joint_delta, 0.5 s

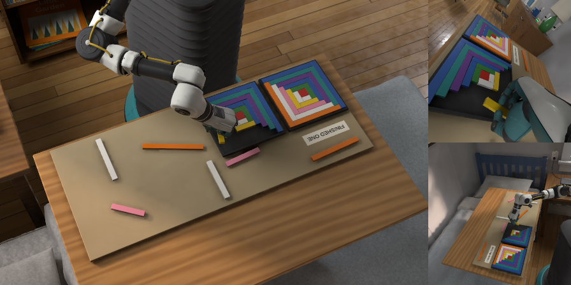R joints -2 54 112 72 -67 -32, 412 -353 52, 0 -1 -100, 68 73 -1, 4, tips 18 32 107, 18 59 108, 6 44 63, -10 42 56, -22 41 51. Torso joints 347. Base. Camera 936 -1133 1563, -29 42 -86, 78 63 4

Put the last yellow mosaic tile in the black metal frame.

R555395509502352362496t500506498i501493497r500500500l501499501 B500500500
